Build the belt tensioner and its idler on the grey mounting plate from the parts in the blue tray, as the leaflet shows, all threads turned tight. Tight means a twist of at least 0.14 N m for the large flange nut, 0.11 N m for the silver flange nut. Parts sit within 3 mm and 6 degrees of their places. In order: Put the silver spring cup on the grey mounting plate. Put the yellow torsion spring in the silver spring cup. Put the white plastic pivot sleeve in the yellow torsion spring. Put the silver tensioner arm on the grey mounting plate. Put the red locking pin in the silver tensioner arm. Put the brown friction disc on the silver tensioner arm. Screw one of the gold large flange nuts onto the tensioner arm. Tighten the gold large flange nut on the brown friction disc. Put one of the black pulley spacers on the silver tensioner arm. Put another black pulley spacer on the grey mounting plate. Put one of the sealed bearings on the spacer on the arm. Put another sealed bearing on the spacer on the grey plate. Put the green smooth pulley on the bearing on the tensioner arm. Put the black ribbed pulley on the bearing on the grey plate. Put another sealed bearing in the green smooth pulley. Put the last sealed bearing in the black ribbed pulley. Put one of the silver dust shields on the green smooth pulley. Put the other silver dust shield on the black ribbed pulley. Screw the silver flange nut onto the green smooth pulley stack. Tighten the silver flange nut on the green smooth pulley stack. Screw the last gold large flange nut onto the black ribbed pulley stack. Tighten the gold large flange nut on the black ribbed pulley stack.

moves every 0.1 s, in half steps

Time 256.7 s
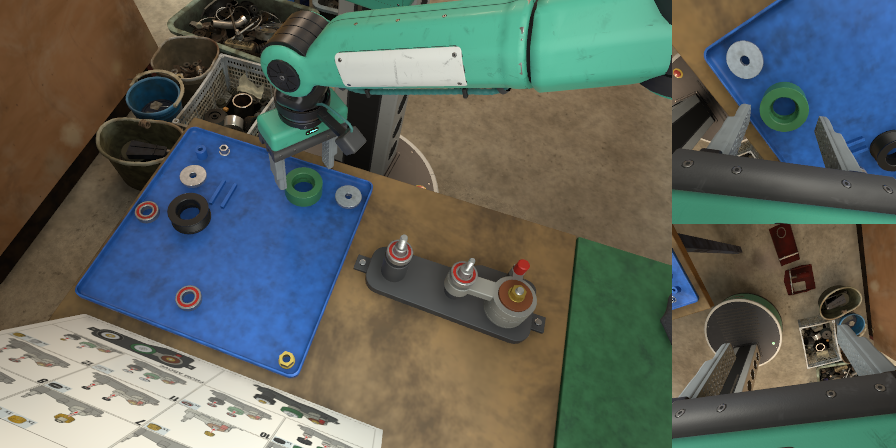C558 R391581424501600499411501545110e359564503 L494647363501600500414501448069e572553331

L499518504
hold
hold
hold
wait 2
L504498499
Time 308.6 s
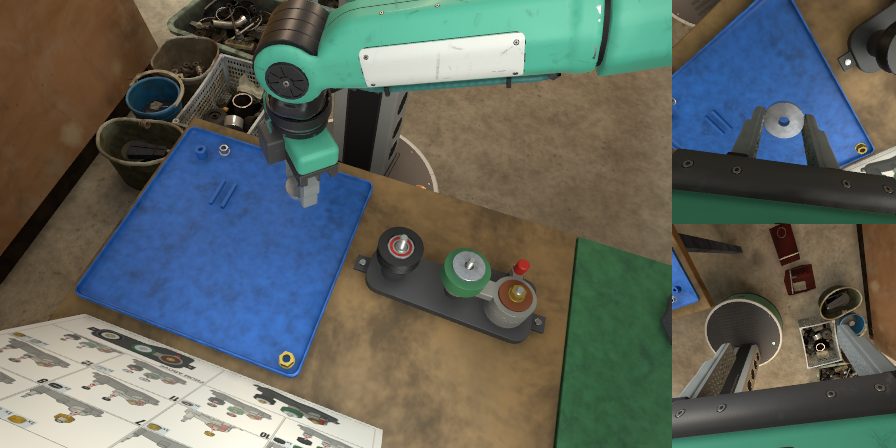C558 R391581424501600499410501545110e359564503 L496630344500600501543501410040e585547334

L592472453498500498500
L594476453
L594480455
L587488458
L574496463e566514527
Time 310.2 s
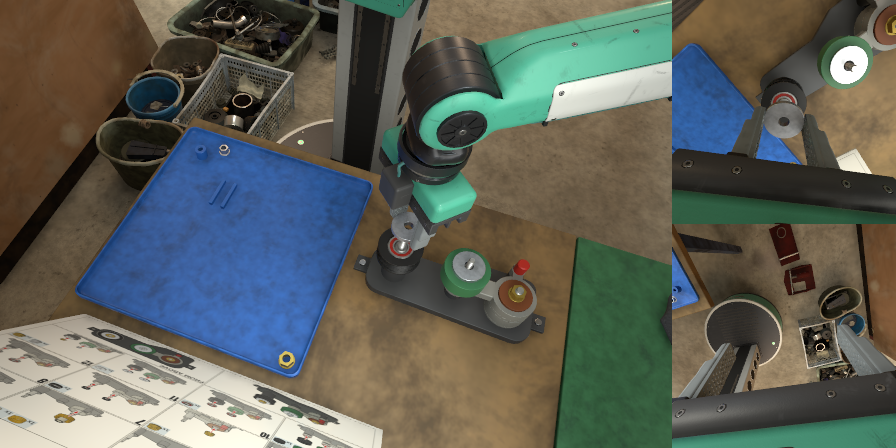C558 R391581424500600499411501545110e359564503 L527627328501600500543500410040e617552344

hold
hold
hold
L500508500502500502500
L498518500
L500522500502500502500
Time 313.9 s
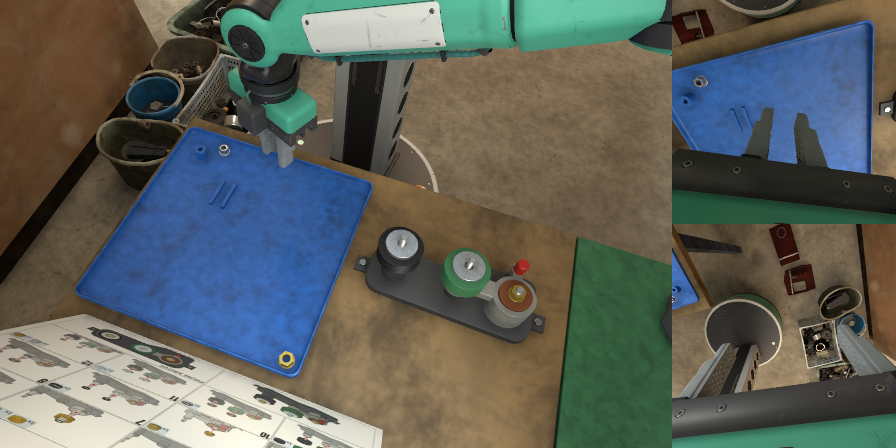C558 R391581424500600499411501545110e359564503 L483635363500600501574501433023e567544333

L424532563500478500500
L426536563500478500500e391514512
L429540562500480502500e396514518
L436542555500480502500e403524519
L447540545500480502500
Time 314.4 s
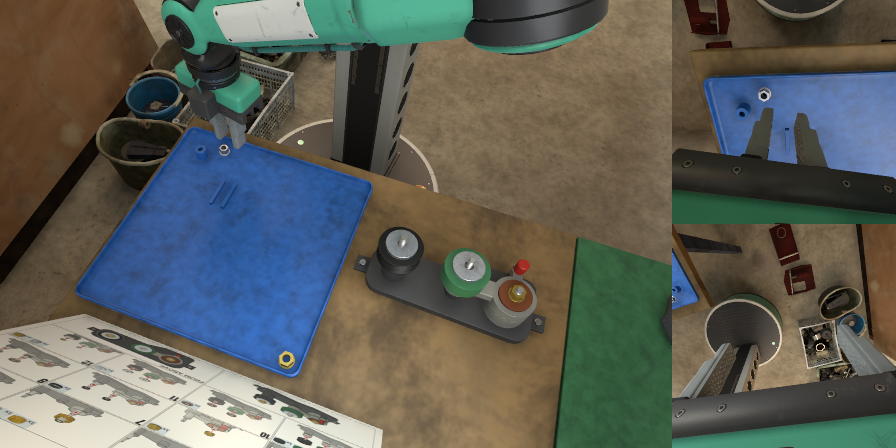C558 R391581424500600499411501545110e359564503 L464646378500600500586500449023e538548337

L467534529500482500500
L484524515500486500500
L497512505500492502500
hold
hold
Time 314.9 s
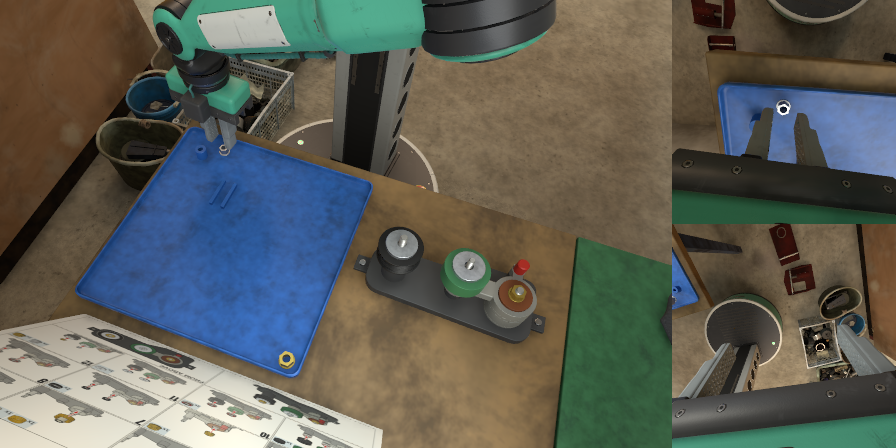C558 R391581424500600499410501545110e359564503 L460651381500600500590500456023e530552339

hold
L502506502
L502514502
L503522503
L503524503
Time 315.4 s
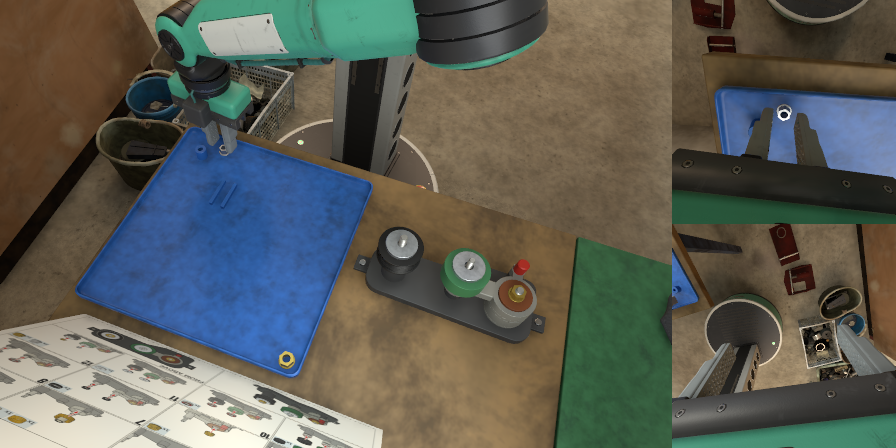C558 R391581424501600499411501545110e359564503 L460654382500600500590500456023e529554339

L503520503
L502512500
L502504500
hold
hold
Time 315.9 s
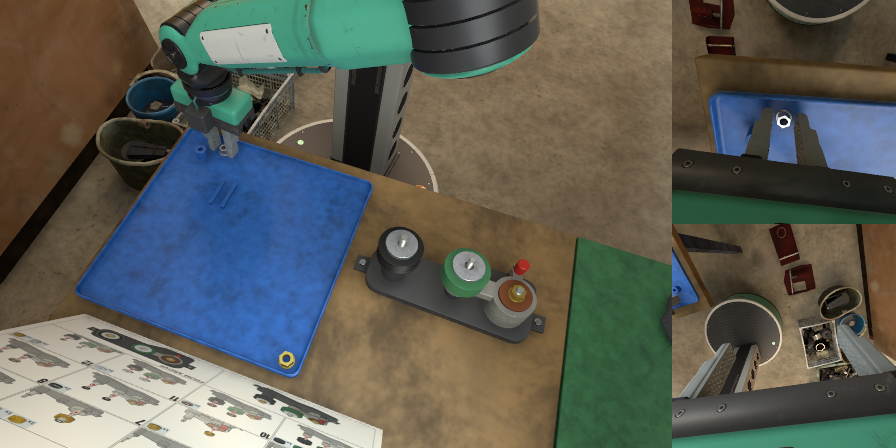C558 R391581424500600499411501545110e359564503 L460657382500600500590500456023e528556338

L502498500500500500477
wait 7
L504498501
hold
hold
hold
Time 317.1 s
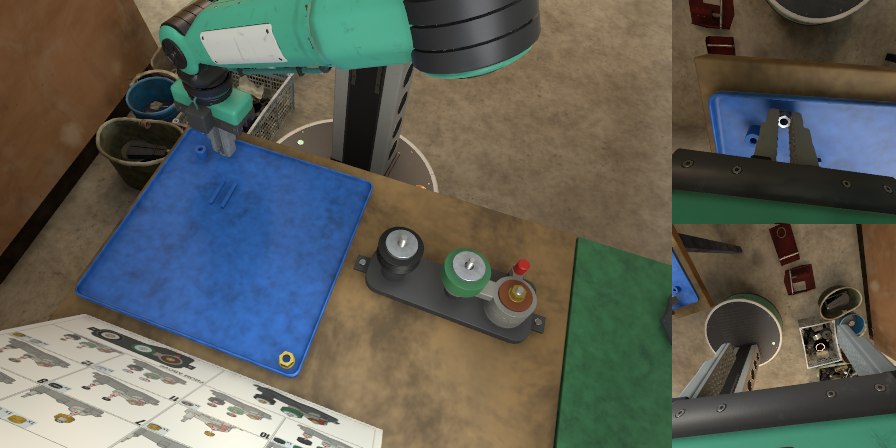C558 R391581424500600499411501545110e359564503 L460657382500600500590500456012e528556338

L502484500
L504468501498498500500
L513458495498492500500
L528456484500484500500
L553454465500472500500
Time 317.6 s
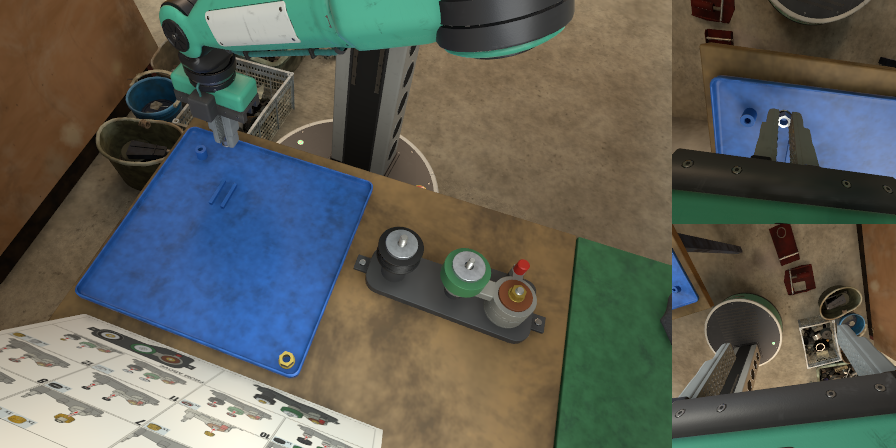C558 R391581424501600499411501545110e359564503 L464648379500600500593500464012e533551338

L574456451500460500500e590462483
L586458443500454500500e602464486
L589462440500450500500e609468489
L590464438500448498500e612472494
L589466440500446498500e613478501
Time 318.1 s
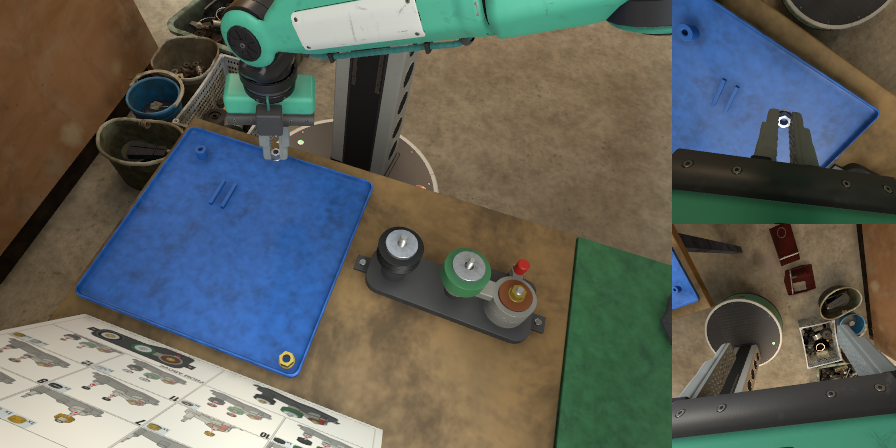C558 R391581424501600499410501545110e359564503 L486638364500600500600500508012e561541335

L592468438500444498500e613482507
L592470438500442498500e614486513
L592470437500440500500e615490519
L592472438498440500500
L592472438498440498500e612518523
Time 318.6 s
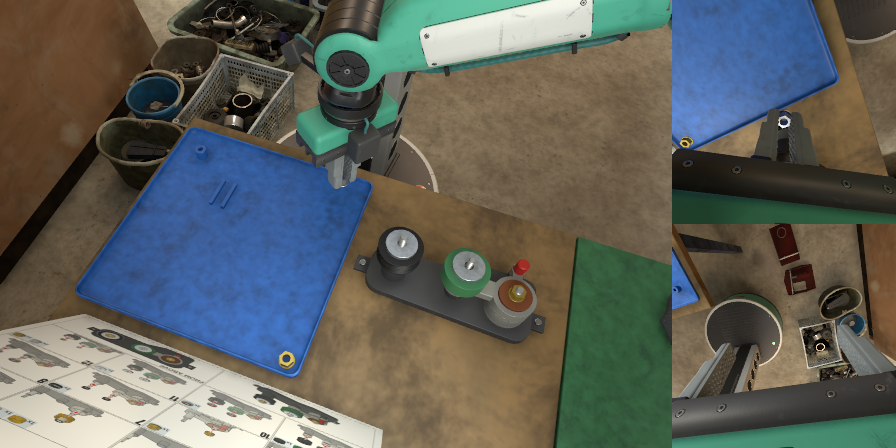C558 R391581424501600499411501545110e359564503 L510630347500600500581500558012e592538339

L592474438500442498500e611536525
L592476437500442498500
L592478437500442498500e597536534
L592478435498444498500e593546535
L592482437498446500500
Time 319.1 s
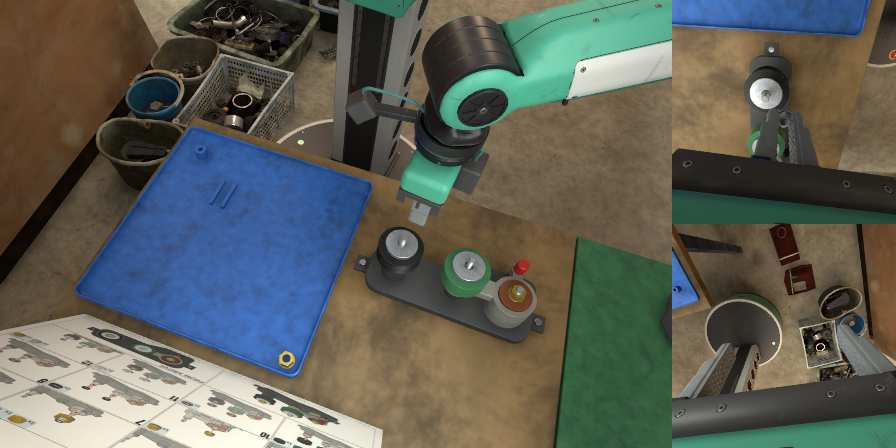C558 R391581424501600499411501545110e359564503 L534624330500600500541500591012e621548347

L587490440498448500500
L577496448500452498500e553542528
L553504463500454498500e531536515
L530512478500460498500
L512508490498476500500
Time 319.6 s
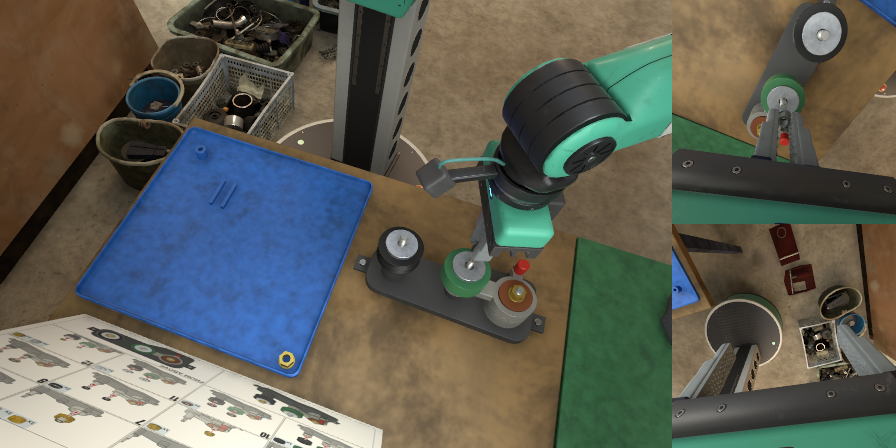C558 R391581424500600499411501545110e359564503 L548625320500600501501499600012e633557354

hold
hold
hold
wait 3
L500500502
hold
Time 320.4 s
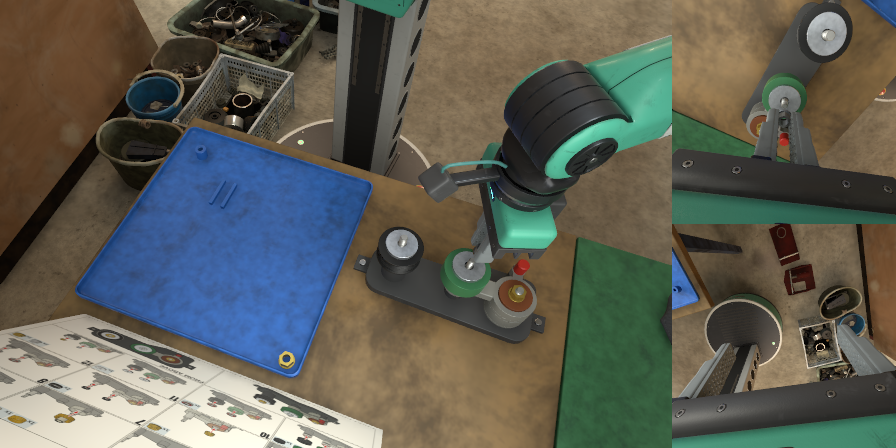C558 R391581424500600499411501545110e359564503 L548625320500600500500500600012e634558355

L500498502
hold
hold
L500506502
L500514502
L500520502
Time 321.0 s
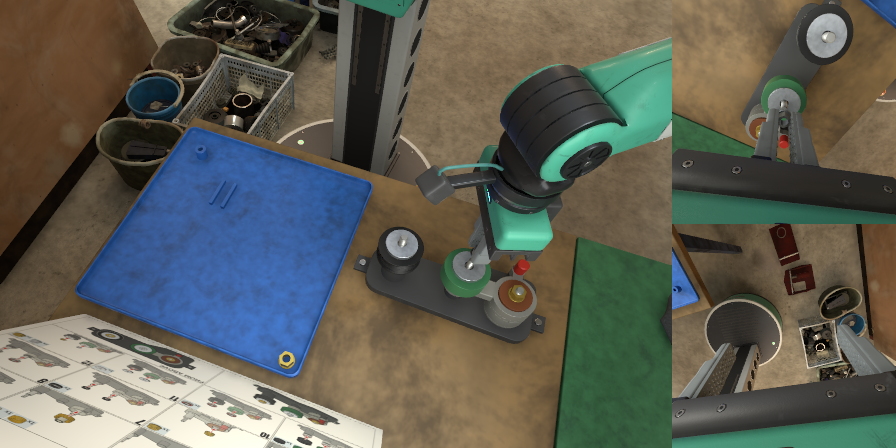C558 R391581424500600499411501545110e359564503 L548627320500600500500500600012e633558354

L500524502
L500522502
L500518502
L502514502
L502512502
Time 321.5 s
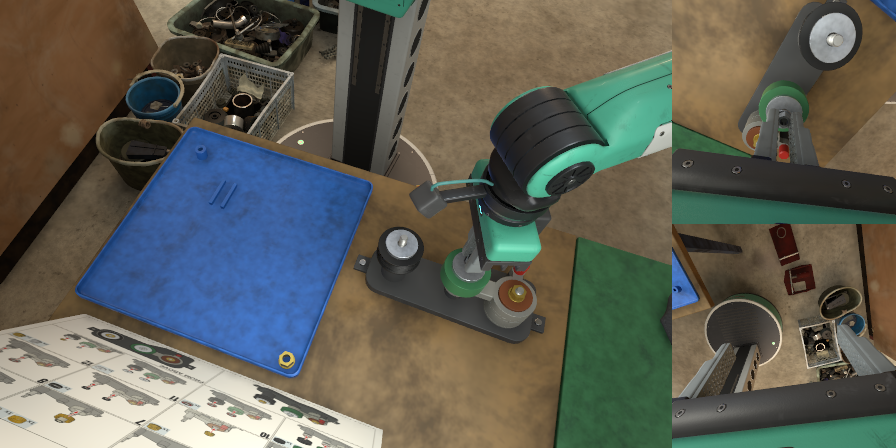C558 R391581424500600499411501545110e359564503 L548632320500600500500500600012e633559353

L502506502
hold
hold
L502500502500546500500
L502500502500592500500e495498497
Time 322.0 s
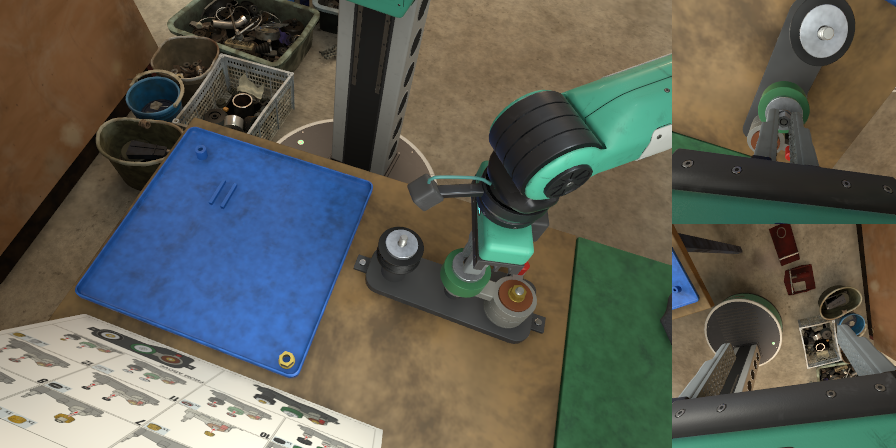C558 R391581424500600499411501545110e359564503 L548633320500600500522500598012e633560353

L502500502500610500500
L502500502500612500500
L502500502500612500500e497500497
L502500502500612500500
L502500502498612500500
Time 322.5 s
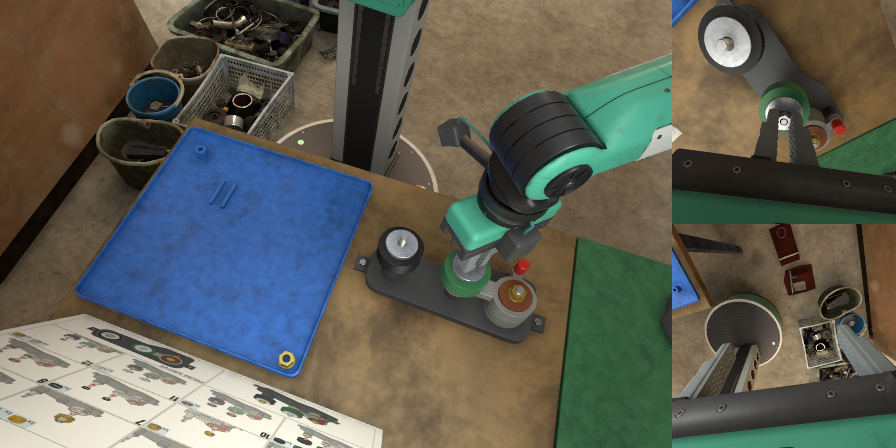C558 R391581424500600499411501545110e359564503 L548633320500600500595500532012e633560353

L500500500500612500500e498502498
L500500500500612500500
L500500502498612500500
L500500502498610500500e497500497
L500500502500612500500
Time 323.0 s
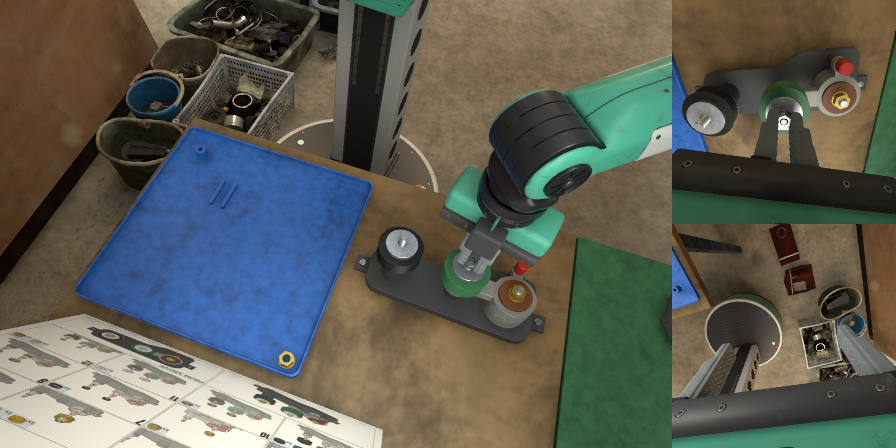C558 R391580424500600499410501545110e359564503 L548633320500600500577500436012e633561353

L500500502500612500500
L500500502500612500500e497500497
L500500502500612500500
L500500502500612500500
L500500502500612500500e497500497
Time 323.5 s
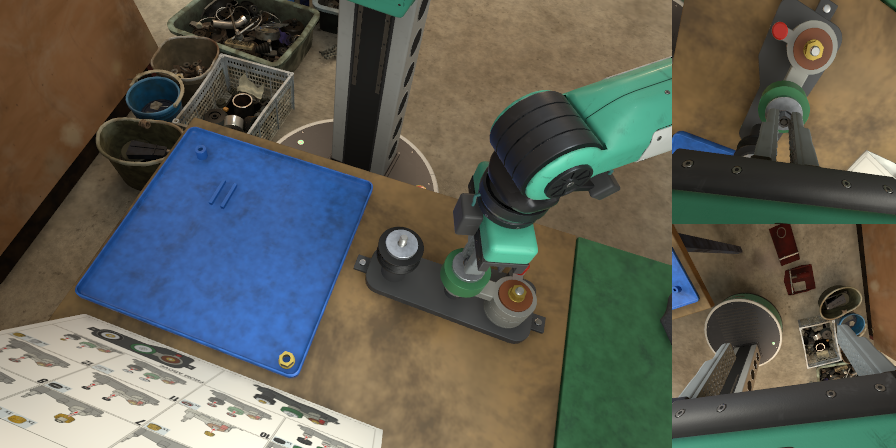C558 R391581424500600499411501545110e359564503 L548633320500600500485500401012e634562353

L500500502500612500500
L500500502500612500500
L500500502500612500500e497500497
L500500502500612500500
L500500502500612500500
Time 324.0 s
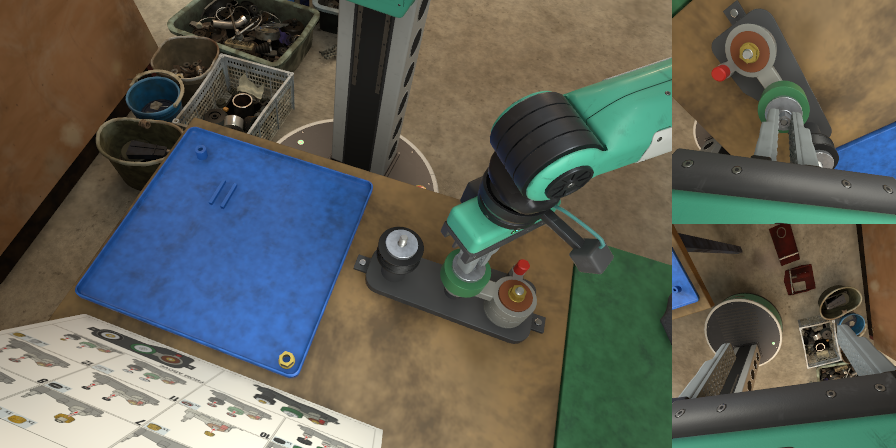C558 R391581424500600499411501545110e359564503 L548633320500600500408500462012e634562353

L500500502500612500500e498500498
L500500502500612500500
L500500502500612500500
L502500502500612500500e497500497
L502500502500612500500
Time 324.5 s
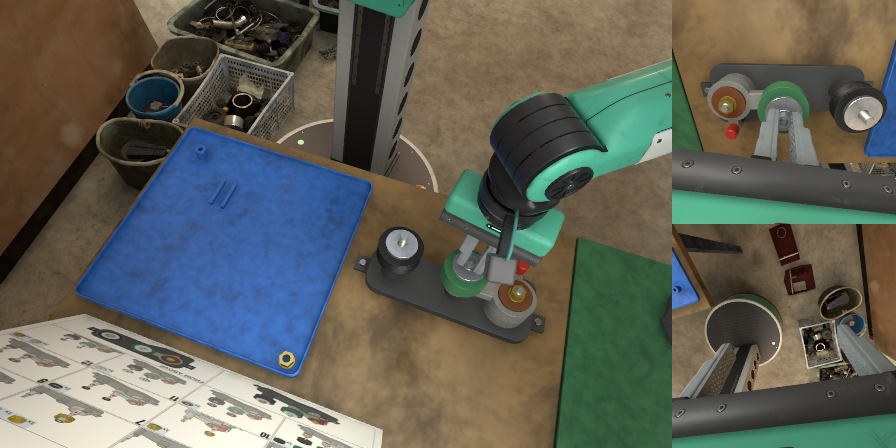C558 R391581424500600499411501545110e359564503 L548633320500600500419499559012e634563353

L502500502498604500500
L502500502500566500500
L502500502500526500500
hold
hold
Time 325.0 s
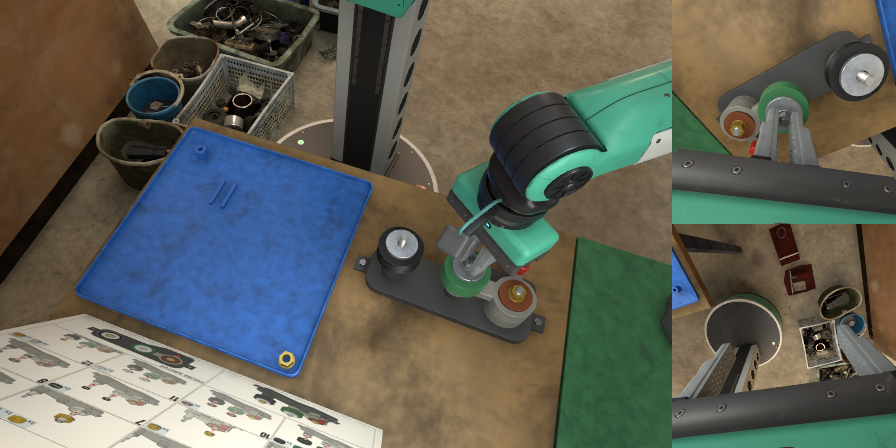C558 R391581424500600499411501545110e359564503 L548633320500600500449500586012e634564353

L502500502500498498510
hold
L502500502500500500500
hold
L500496502500492500500
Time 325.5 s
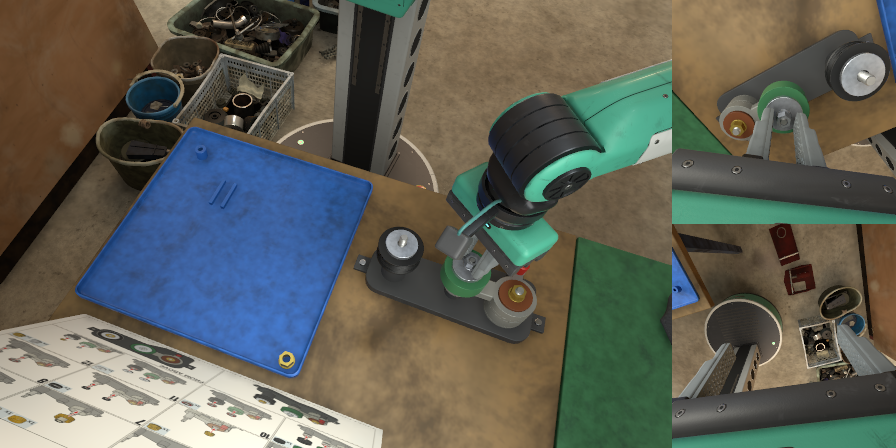C558 R391581424500600499411501545110e359564503 L548633320500600501448500586022e634564353

L500498502500456500500e495494497
L500498500500416500500
L502498500500394500500
L502498502500390500500e500494500
L502498502500390500500
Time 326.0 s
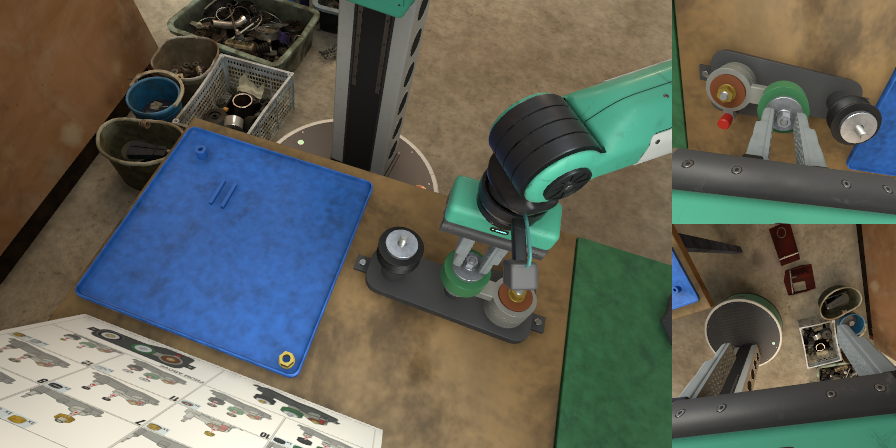C558 R391581424500600499411501545110e359564503 L548633320500600501402500522022e633563353

L500498502500390500500
L502500502500390500500e500496500
L502500500500390500500
L500498502500390500500
L500498502500390500500e495496497
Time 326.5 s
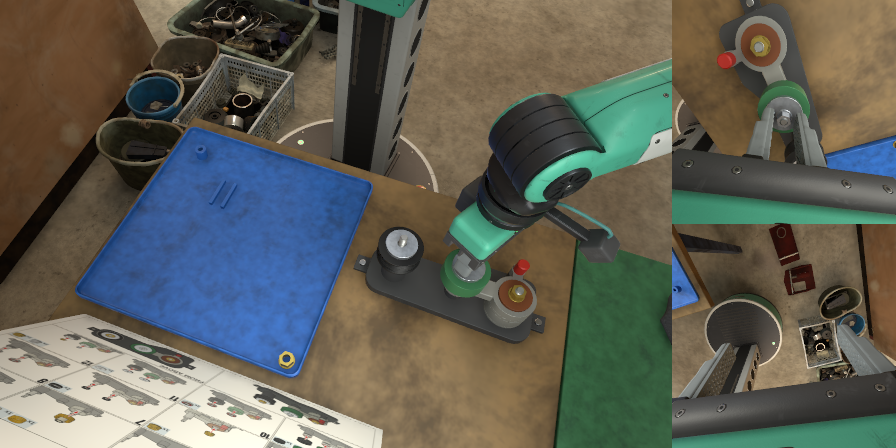C558 R391581424500600499411501545110e359564503 L548633320500600501430500429022e633563353

L502498502498390500500
L502498502498390500500
L502500502500390500500e500494500
L500498500500390502500
L500498500500390500500
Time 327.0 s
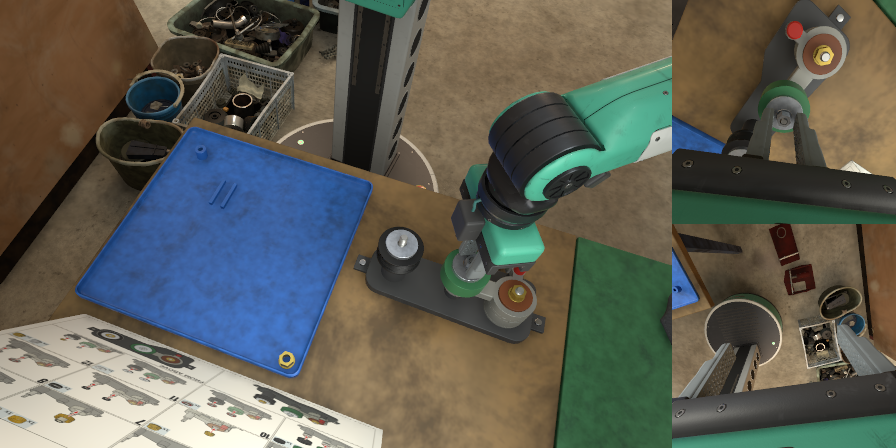C558 R391581424500600499411501545110e359564503 L548633320500600500523500403022e633561353

L502498502500390500500
L502498502500392500500e495496497
L502498502500390500500
L502498502500390500500e495494497
L502498502500390500500
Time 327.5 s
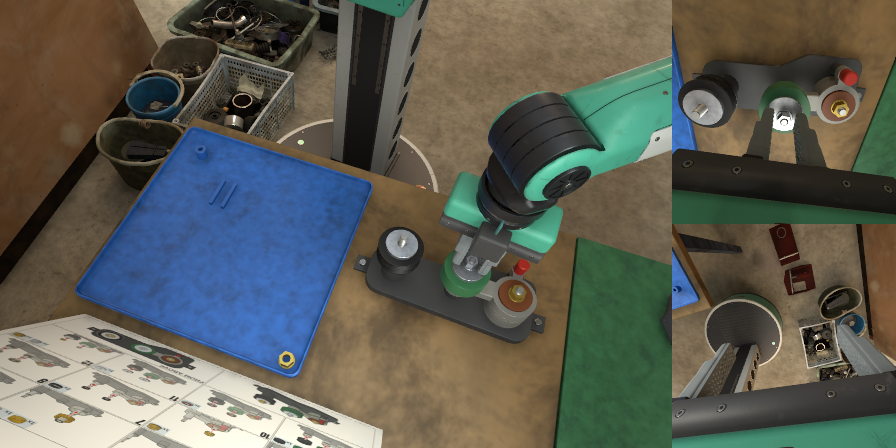C558 R391581424500600499411501545110e359564503 L548633320500600500594500467022e633561353

L502498502500390500500e498494500
L502500502500390500500
L500498500500390500500
L500498500500390500500e495494497
L502500502500390500500
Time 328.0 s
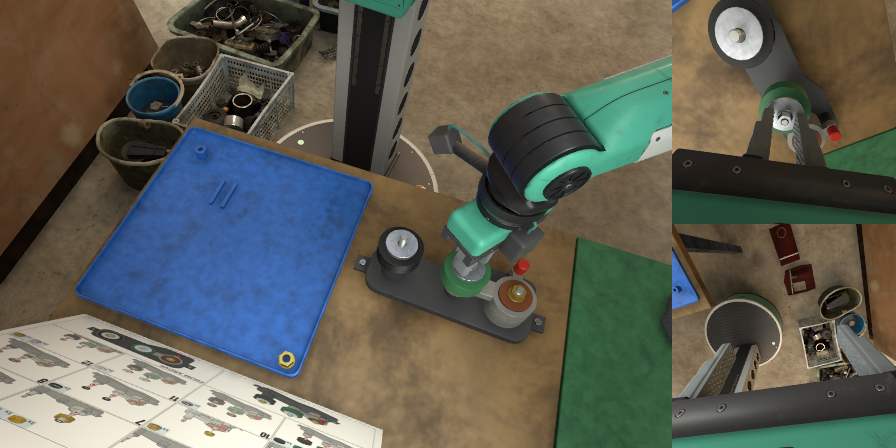C558 R391581424500600499411501545110e359564503 L548633320500600500578500562022e633560353

L502498502500398500500
L502498502500436500500
L502498502500476500500
hold
hold
L500498502500500500478
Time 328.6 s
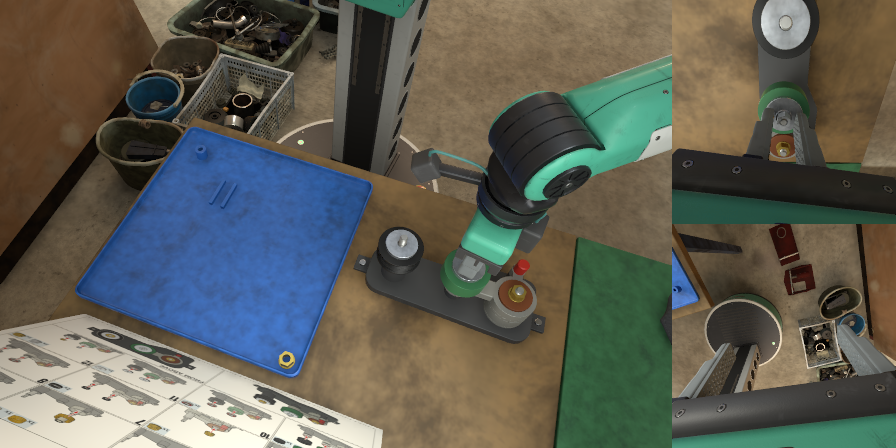C558 R391581424500600499411501545110e359564503 L548633320500600500549500587022e633560353

hold
hold
hold
L502498500500508500500
L502498500500544500500e495496497
